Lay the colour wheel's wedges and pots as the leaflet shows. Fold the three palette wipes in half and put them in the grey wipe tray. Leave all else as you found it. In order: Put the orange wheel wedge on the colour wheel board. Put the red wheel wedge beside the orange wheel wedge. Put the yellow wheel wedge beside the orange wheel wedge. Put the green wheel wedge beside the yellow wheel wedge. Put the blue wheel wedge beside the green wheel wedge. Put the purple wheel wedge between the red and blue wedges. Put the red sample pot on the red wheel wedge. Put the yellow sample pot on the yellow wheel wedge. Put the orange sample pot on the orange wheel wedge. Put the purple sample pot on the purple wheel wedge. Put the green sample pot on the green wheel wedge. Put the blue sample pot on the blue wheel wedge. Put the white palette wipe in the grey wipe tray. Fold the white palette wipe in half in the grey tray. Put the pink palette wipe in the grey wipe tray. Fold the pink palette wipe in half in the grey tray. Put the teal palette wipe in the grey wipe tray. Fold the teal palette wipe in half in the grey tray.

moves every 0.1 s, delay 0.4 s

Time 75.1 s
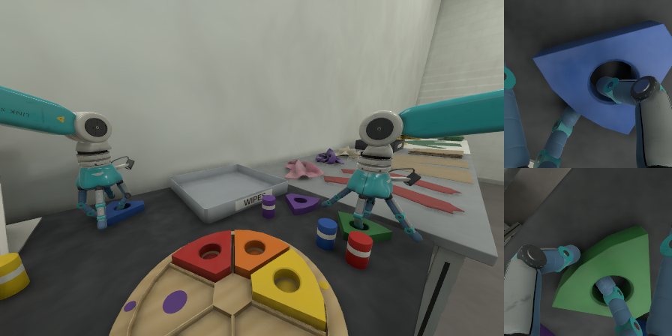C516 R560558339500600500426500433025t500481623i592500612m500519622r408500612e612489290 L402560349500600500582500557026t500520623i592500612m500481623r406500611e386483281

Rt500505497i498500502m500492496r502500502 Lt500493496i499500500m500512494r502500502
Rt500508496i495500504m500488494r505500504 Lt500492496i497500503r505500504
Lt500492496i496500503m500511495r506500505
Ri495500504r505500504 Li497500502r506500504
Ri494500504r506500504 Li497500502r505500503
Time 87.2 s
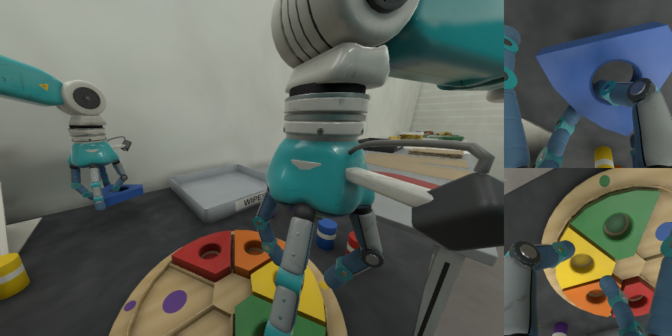C516 R510536288498600500409498541037t500475623i592500612m500525623r408500612e583484303 L408545343500600500580500560018t500516622i576500621m500485622r425500622e380473277

R506499517501481500500 L519498480500496500500
R506498518501480500500 L518498481500496500500
R507499518500480499500 L518499480500496499500
R507499517500481499500 L518499480500496499500
R507499517501481500500 L518498481500496500500
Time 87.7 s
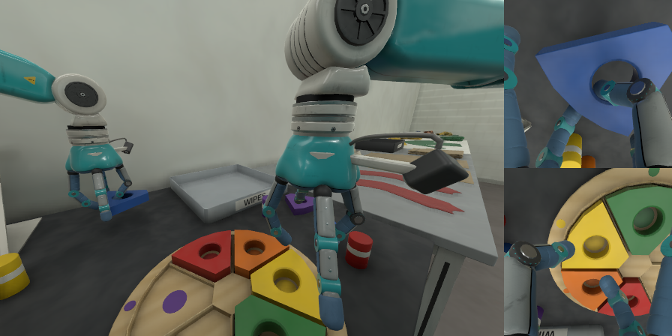C516 R513536297498600499400498510037t500475623i592500612m500525623r408500612e587483302 L417545333500600500575500566018t500516622i576500621m500485622r425500622e379471275

R507498518501480500500 L519498481500496500500
R507498517500481500500 L519498480499496500500
R506498517500481500500 L519499480499496500500
R507499517500480500500 L518499480500496500500e505494503
R507499518500480500500 L518499480500496500500e505494503
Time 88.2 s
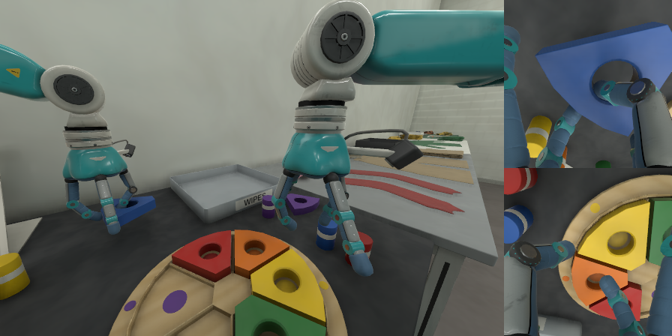C516 R517536308499600500405499470037t500475623i592500612m500525623r408500612e590482301 L428545323500600500570499572018t500516622i576500621m500485622r425500622e378469275

R507499517501481500500 L518498481500496500500e504498503
R506498517501481500500 L518498481500496500500
R507498518500480500500 L519498480500496500500
R507498518500480500500 L519499480500496500500
R507499517500481500500 L518499481500496500500
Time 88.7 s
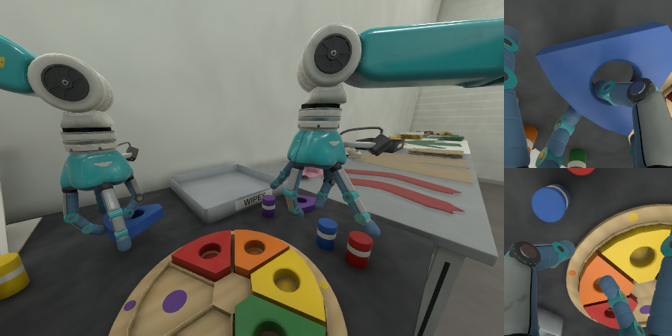C516 R520536317499600499419499441037t500475623i592500612m500525623r408500612e592481300 L437545313500600500564500576018t500516622i576500621m500485622r425500622e380467276

R506499517501481500500 L518498481500496500500
R506499517501480500500 L518498480500496500500
R507498518500480500500 L518499480500496500500
R507498517500481500500 L518499481500496500500
R507498517501481500500 L518498481500496500500
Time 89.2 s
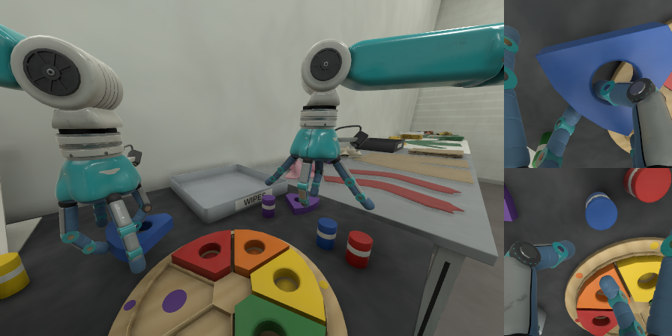C516 R524536328499600499448499414037t500475623i592500612m500525623r408500612e592481300 L448545303501600500558500582018t500516622i576500621m500485622r425500622e384467279

R507499517501480500500 L518498481500496500500
R506499518500480500500e494496502 L518499480500496500500
R506498518500480500500 L518499480500496500500
R507498518501480500500 L518499481500496500500
R507499517501481500500 L519499481500496500500
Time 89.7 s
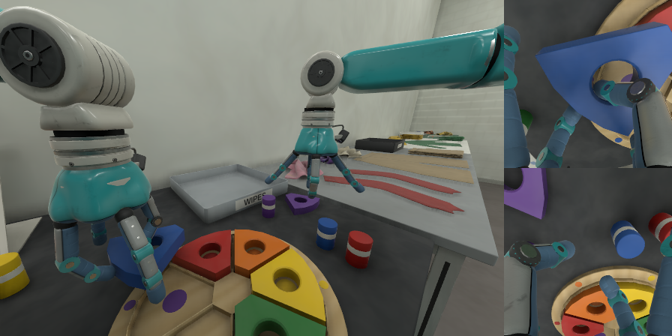C516 R528536338500600500482500402037t500475623i592500612m500525623r408500612e590481301 L459544293501600500551500586018t500516622i576500621m500485622r425500622e391467283

R507498517500481500500 L519498481500496500500
R506498517500481500500 L518498481500496500500
R506499517500480500500 L518499480501496500500
R506500516501480500500 L518500480501496500500e526501507
R506502514501480500500 L518502481500495500500
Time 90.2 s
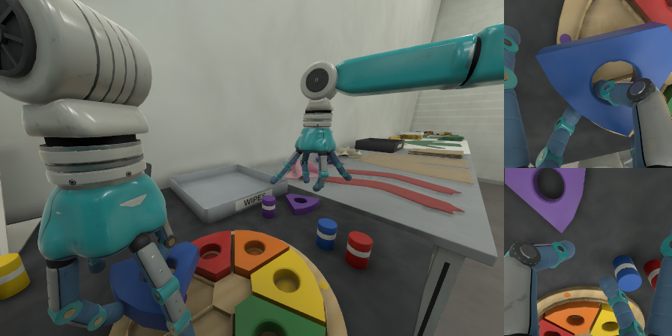C516 R531536347500600500515500401037t500475623i592500612m500525623r408500612e588481302 L468545284501600500545500589018t500516622i576500621m500485622r425500622e398469287

R505507512501484499500 L514505485
R504514510500490499500 L509508490500498500500
R502518506500495500500 L504508495
R502517502 L502507498
R501514500 L501506498
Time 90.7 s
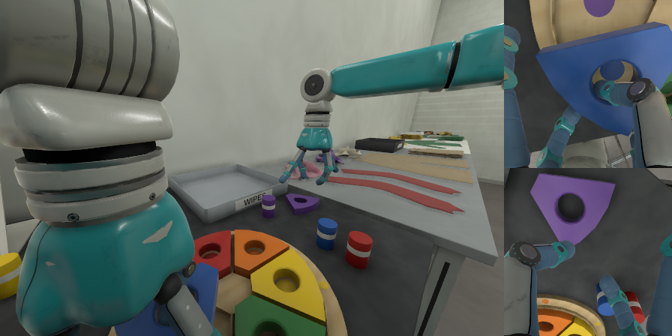C516 R534537356500600500549500413037t500475623i592500612m500525623r408500612e584481303 L478545274501600500538499593018t500516622i576500621m500485622r425500622e410470291

R500509499 L500504499
R500505499 Lt500491496i499500501m500509496
L500500499
L500499499
hold
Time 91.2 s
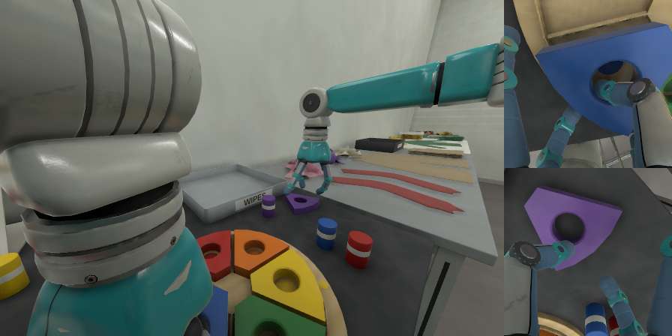C516 R535545359500600500558500418037t500475623i592500612m500525623r408500612e581486303 L480550271501600500536500593018t500516622i576500621m500485622r425500622e415474292

hold
L500499500
L500501500501500500500
L501503500
L501504499501500499500
L501504500502499499500t500492496m500511495
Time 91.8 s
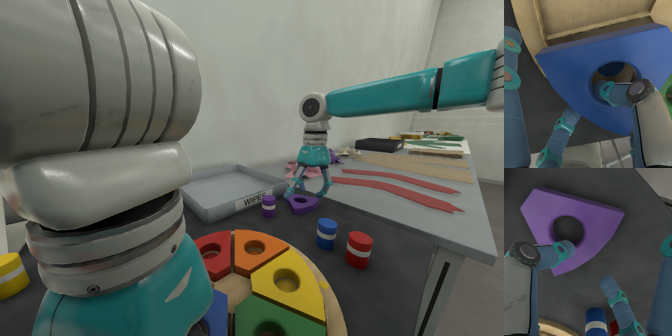C516 R535547359500600500557500418037t500475623i592500612m500525623r408500612e581487303 L480551271501600500536500593018t500515622i575500622m500484623r425500622e415474293

L500503500
R500499499 L500502499
L500502499
L500502499
L500502499
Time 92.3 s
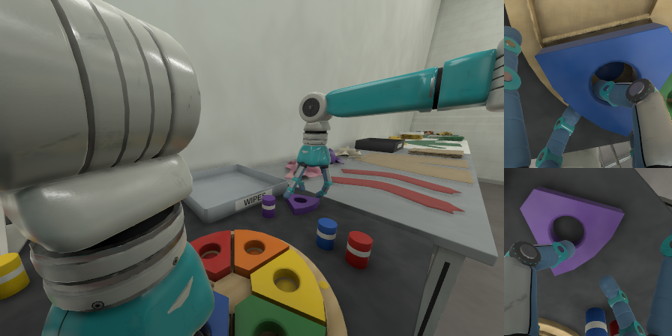C516 R535547359500600500557500418037t500475623i592500612m500525623r408500612e581487303 L481553272502600502536498593018t500515622i575500622m500484623r425500622e415476293

L500502499
L500502499
L500502500
L500498500
hold
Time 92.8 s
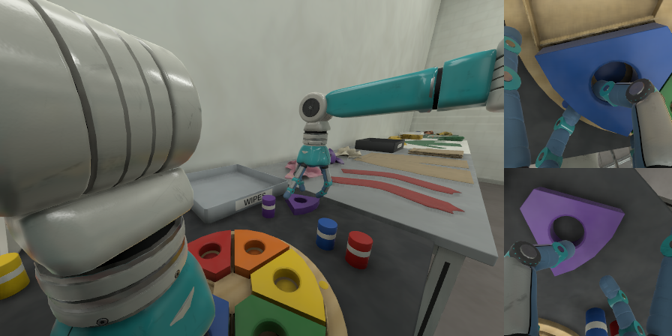C516 R535547359500600500557500418037t500475623i592500612m500525623r408500612e581487303 L481555271502600502535497593018t500515622i575500622m500484623r425500622e415477293

hold
hold
hold
hold
Lt500495498m500506498
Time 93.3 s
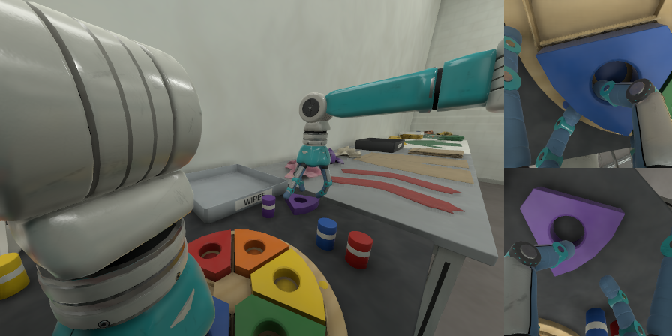C516 R535547359500600500557500418037t500475623i592500612m500525623r408500612e581487303 L481555272502600502535497593018t500516622i575500622m500485622r425500622e415477293

Lt500499500m500501500
Lt500501500m500499500
Lt500502500m500497500
Lt500503499m500496500
Lt500507500i505500498m500493500r495500498
Li512500493m500493500r487500493
Li515500491r486500492
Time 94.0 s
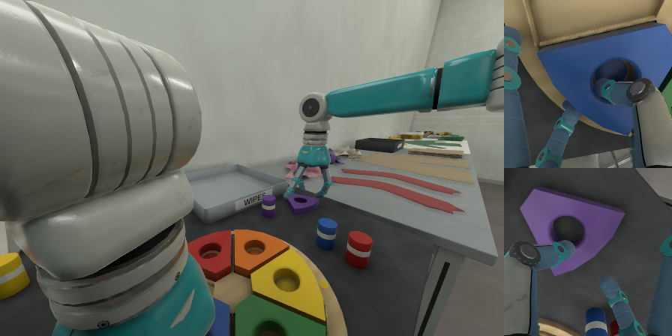C516 R535547359500600500557500418037t500475623i592500612m500525623r408500612e581487303 L481555272502600502535497593021t500518623i575500622m500483623r425500622e415477293

Li513500491r487500492
Lt500501500i509500493r490500493
Lr493500494
Li504500497
Lr498500498
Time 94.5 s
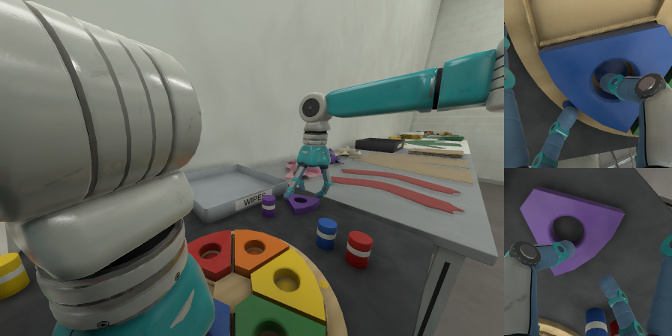C516 R535547359500600500557500418037t500475623i592500612m500525623r408500612e581487303 L481555272502600502535497593035t500524623i587500616m500476623r413500616e415477293

Lr497500497
Li503500497
R500500499 L500498499i503500497
R499504499 L500495499i503500497
R499508498 L500490499
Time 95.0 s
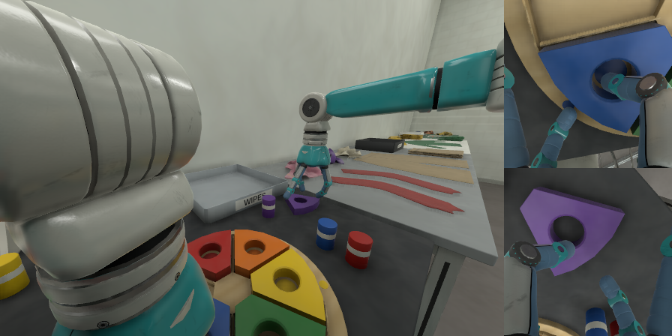C516 R535547359500600500557500418037t500475623i592500612m500525623r408500612e581487303 L481555272502600502535497593036t500525623i593500612m500475623r407500612e415477293

R499510498 L500485499
R499511498 L500481499
R499511498 L500477499
R499511499500500501500 L499474500
R500510499 L496472501
R500509499 L489473503500501500500
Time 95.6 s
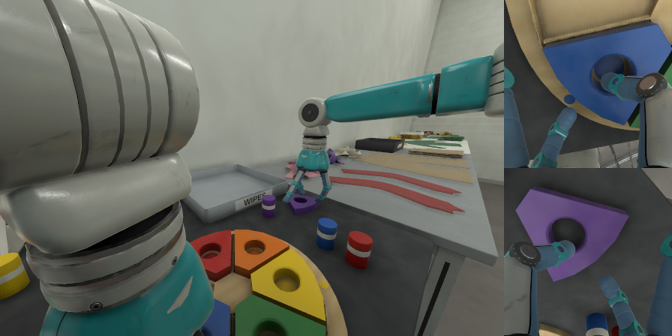C516 R535551359500600500557500418037t500475623i592500612m500525623r408500612e580489303 L481552272502600502535497593036t500525623i593500611m500475623r407500611e415475293

R500506499 L478476507499502500500
R500503499 L468481511499502500500
L462487514500502500500e455490481
L460492515500502501500e454491478
L459493514499503501500e457494475
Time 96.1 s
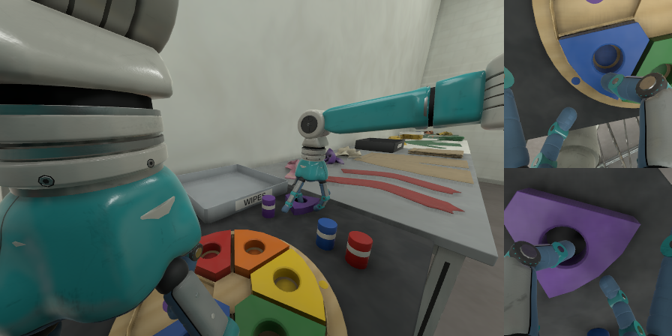C516 R534558359499600500557500418037t500475623i592500612m500525623r408500612e579493302 L477537273502600502536497593036t500525623i593500611m500475623r407500611e406464289

L458493515499503500500e457496471
L459493515500502500500
L460494515500502500500
L460493516500503500500
L459493516
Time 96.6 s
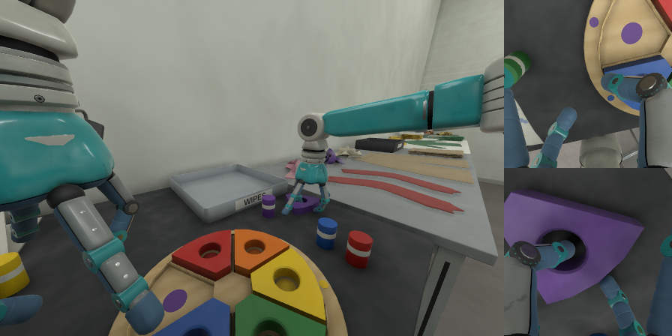C516 R535558359499600500557500418037t500475623i592500612m500525623r408500612e579493302 L458532280501600501540498592036t500525623i593500611m500475623r407500611e387461280

L459493515499502501500
L460493515499503501500
L461494515
L463494514500502500500e488497478
L469494511500502500500e491496482
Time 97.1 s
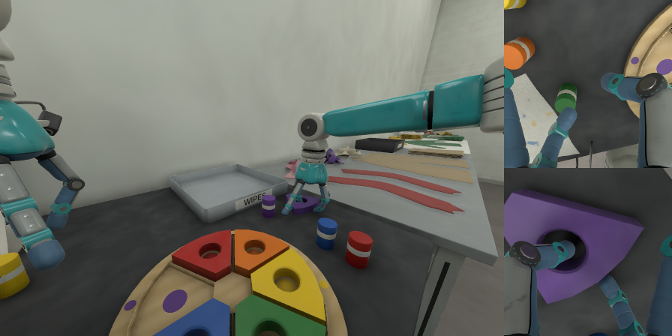C516 R535558359499600500557500418037t500475623i592500612m500525623r408500612e579493302 L436529289501600501544499590036t500525623i593500611m500475623r407500611e369459263

L477495508e494496487
L484497506500501500500e496499492
L490497503
L496498501
hold
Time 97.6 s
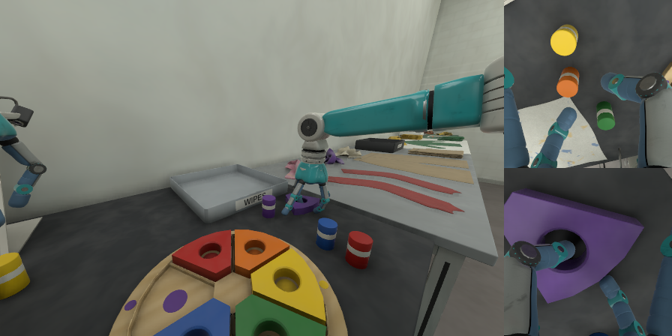C516 R535558359499600500557500418037t500475623i592500612m500525623r408500612e579493302 L415526296500600500547500588036t500525623i593500611m500475623r407500611e361458250

hold
hold
hold
hold
hold
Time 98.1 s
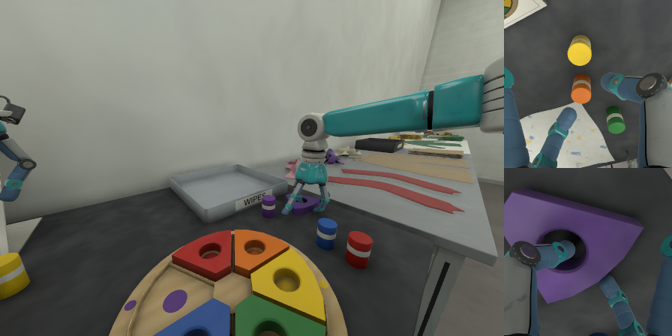C516 R535558359499600500557500418037t500475623i592500612m500525623r408500612e579493302 L410526298500600500548500588036t500525623i593500611m500475623r407500611e360458247

hold
Rt500508500m500493500
Rt500505500m500496500
Rt500505498i503500497m500493498r497500497
Rt500505500i504500496m500495500r496500496
hold
Rt500503501
Rt500503500m500496500
Rt500503498i504500497m500496498r496500497
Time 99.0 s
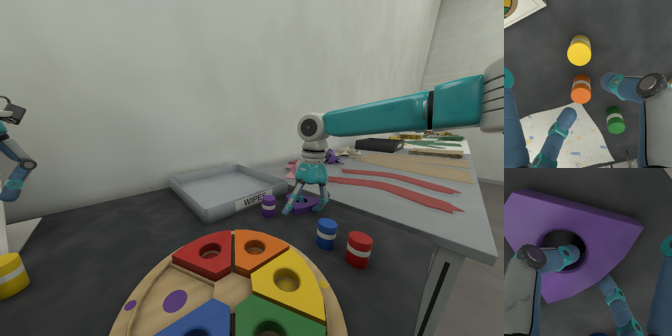C516 R535558359499600500557500418025t500481622i592500612m500520622r408500612e579493302 L410526298500600500548500588036t500525623i593500611m500475623r407500611e360458248

Rt500506497i502500498m500491496r498500498
Rt500509495i498500501m500487493r502500501
Ri494500504r506500504
Rt500509496
Ri495500504r505500504
Ri494500504r506500504
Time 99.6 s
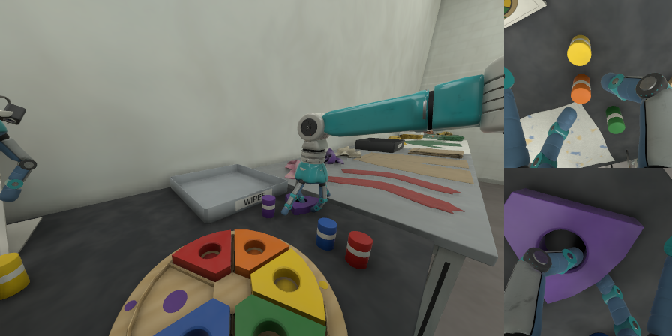C516 R535558359499600500557500418019t500485623i594500611m500517623r406500611e579493302 L410526298500600500548500588036t500525623i593500611m500475623r407500611e360458248

hold
Ri494500503r506500503
Ri494500503r506500503
Ri494500503r506500503
hold
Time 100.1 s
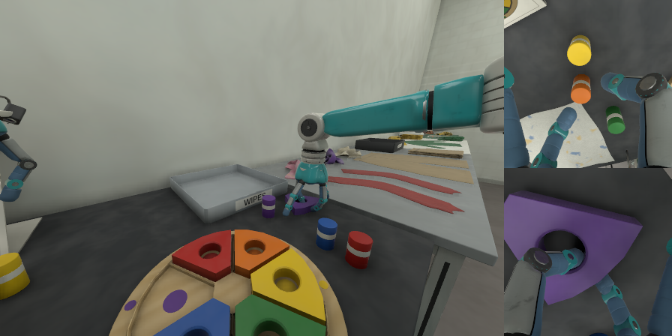C516 R535558359499600500557500418017t500485623i586500616m500516622r414500616e579493302 L410526298500600500548500588036t500525623i593500611m500475623r407500611e360458248

Ri496500502r504500502 Lt500502501i501500499m500498501r499500499
Lt500512504i497500503m500488504r503500503
Lt500526504i489500507m500471504r511500507
Lt500540501i483500510m500459501r517500510
Lt500537497i483500509m500463497r516500509
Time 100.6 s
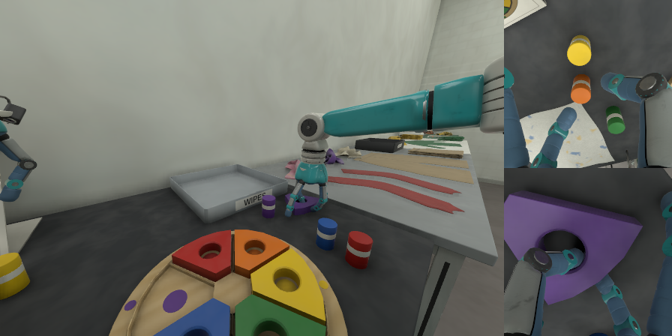C516 R535558359499600500557500418017t500485623i579500620m500516622r421500620e579493302 L410526298500600500548500588036t500525623i593500611m500475623r407500611e360458248

Lr511500505
hold
Lt500504498i498500501
Lt500501499m500498499
R500497499
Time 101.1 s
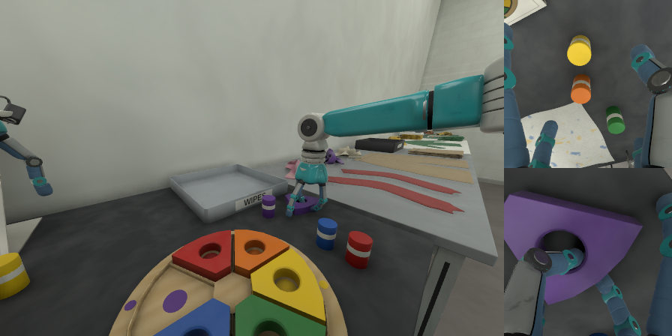C516 R535558359499600500557500418017t500485623i576500621m500516622r424500621e579493302 L410526298500600500548500588111t500563626i578500621m500439627r422500621e360458248

R500496499
R500493500
R500490500
R500487499
R500484499
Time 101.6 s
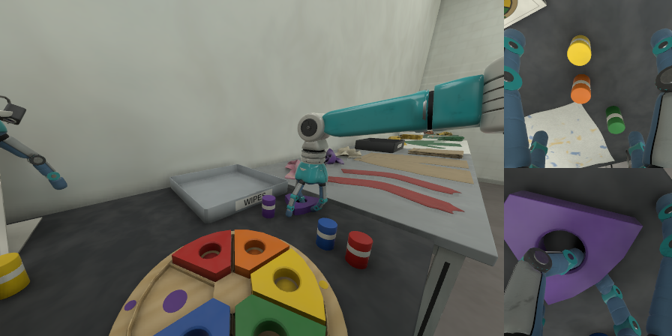C516 R535558359499600500557500418017t500485623i576500621m500516622r424500621e579493302 L410526298500600500548500588126t500573623i573500623m500428623r428500623e360458248

R500482499
R500481499
R500481499
R500480499
R500481499
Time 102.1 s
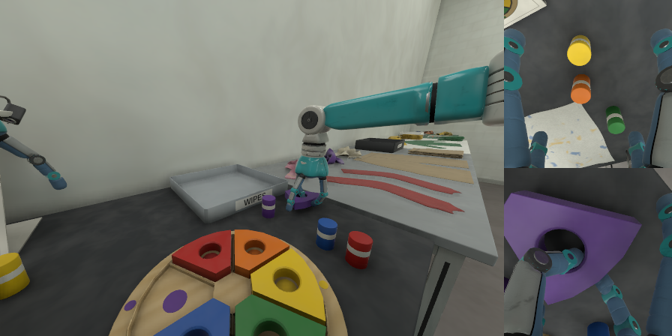C516 R535552359499600500557500418017t500485623i576500621m500516622r424500621e580490302 L410526298500600500548500588126t500573623i573500623m500427623r428500623e360458248

R498481498
R495483495500502500500 Lt500492500i492500500m500508500r508500500
R492486492500507500500 L500500499t500487500i488500500m500512500r512500500
R489489489500511500500e501493500 L500501499t500488500i489500500m500512500r512500500
R485493485500514500500e499494501 L500503499t500491500i490500500m500511500r511500500
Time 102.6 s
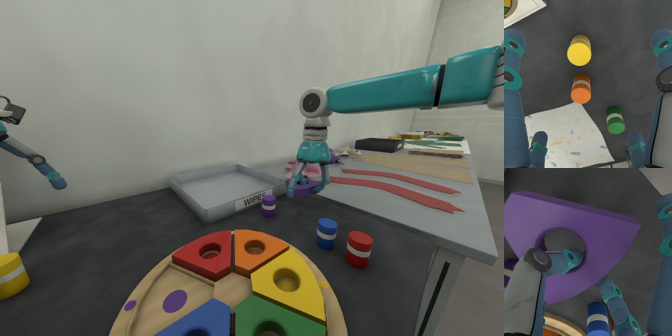C516 R534543359499600500557500418017t500485623i576500621m500516622r424500621e581485303 L410526298500600500548500588126t500573623i573500623m500427623r428500623e360458248

R483496483500515500500 L499504499t500494500i489500500m500511500r511500500
R481498482500515500500 L498506499t500495500i489500500m500511500r512500500
R481499482500515500500 L498507500t500495500i490500500m500511500r511500500
R481499483500515500500 L498507500t500494500i490500500m500511500r511500500
R482499482500516500500 L499507500t500493500i489500500m500512500r512500500
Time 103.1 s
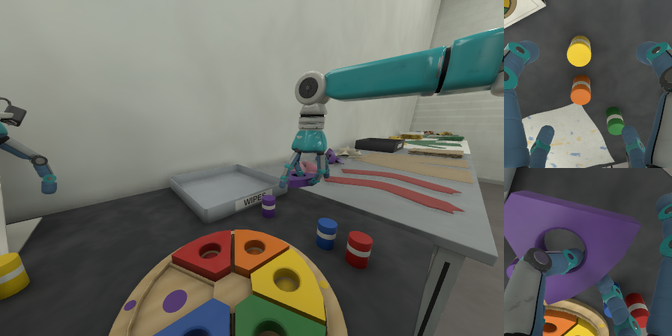C516 R530538354500600500545500411017t500485623i576500621m500516622r424500621e582482303 L410527298500600500548500588105t500559623i560500624m500441623r441500623e360458248

R482498482500516500500 L499506500t500492500i489500500m500512500r511500500
R482498482500516500500 L498506500t500491500i490500500m500505500r505500500
R481498483500516500500 L498507500t500491500i495500500m500505500r504500500
R481498482500515500500 L498508500t500490500i496500500
R482498482500515500500t500509495i499500501m500489495r501500501 L498507500t500497499i493500498m500508498r508500498
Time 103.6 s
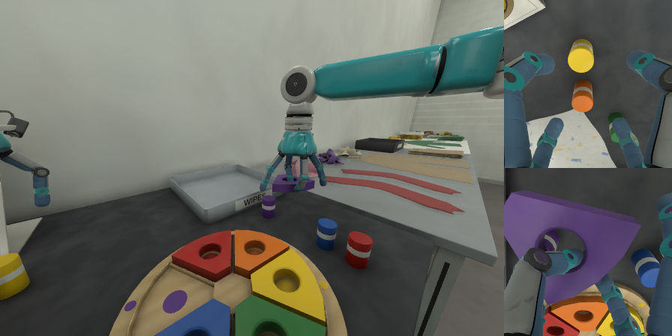C516 R519538344500600500515500401017t500485623i576500621m500516622r424500621e579483303 L409532298500600499548500588078t500549623i543500624m500458623r459500623e360461248

R482498482500516500500 L498507500t500498500i498500500m500501500r502500500
R481498482500516500500e490499501 L498507500t500497499i497500499m500503499r503500499
R481498483500516500500e489498501 L498507499t500493499i493500499m500506499r506500499
R481499483500515500500 L498507499t500499500i501500500m500499500r499500500
R482498483500515500500 L499506500t500500501m500497501r497500501
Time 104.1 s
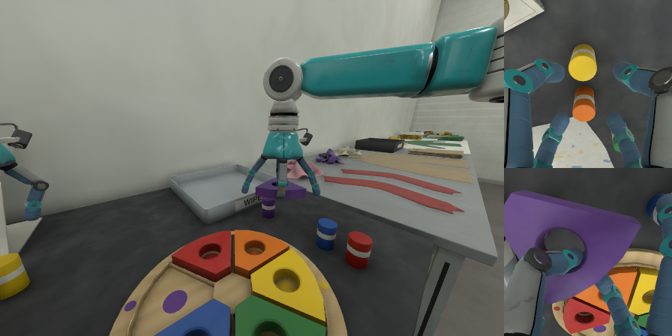C516 R510538336500600500489500401017t500485623i576500621m500516622r424500621e576484304 L408536299500600499548500588059t500538623i535500623m500465623r465500623e360462249

R482498482500515500500 L499505500i505500501m500495501
R482498482500516500500 L499503500
R481499482500516500500 L500502499
R481498483500516500500 L500501499i501500500
R481498482500515500500
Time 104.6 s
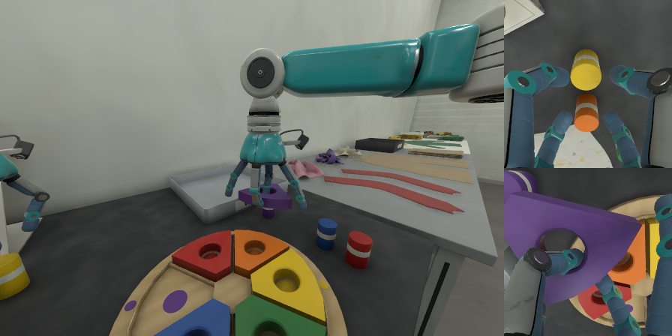C516 R500538326500600500461500408017t500485623i576500622m500516622r424500622e569484304 L407540299500600500548500588054t500535623i532500623m500468623r468500623e359464249

R482498482500515500500
R482498482500516500500
R482498483500516500500
R481499482500515500500
R481499482500515500500
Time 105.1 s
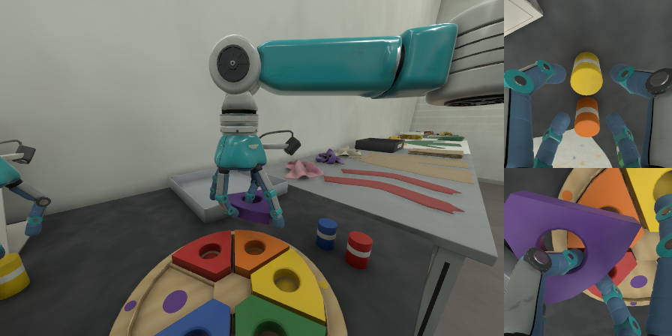C516 R490538317500600499436499423017t500485623i576500622m500516622r424500622e561485304 L407542299500600499548500588057t500535623i535500623m500465623r465500623e359465250

R482498482500516500500e483499497
R482498482500516500500e483497497
R481499482500516500500
R481499483500516500500
R482498483500515500500
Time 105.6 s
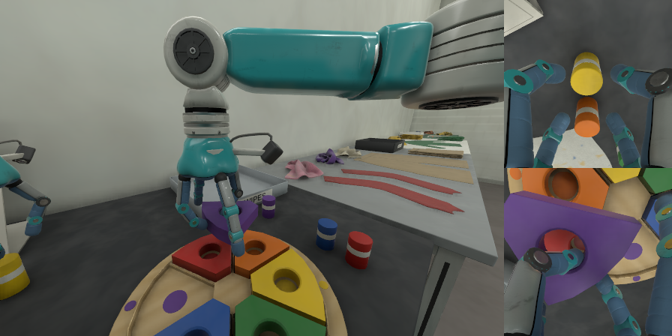C516 R480538308500600499417500445017t500485623i576500622m500516622r424500622e553486303 L407542299500600499548500588057t500535623i535500623m500465623r465500623e359465250

R483499483500515500500
R484501484501515500500
R486505487501513500500
R490509490500508500500
R494513494500504501500
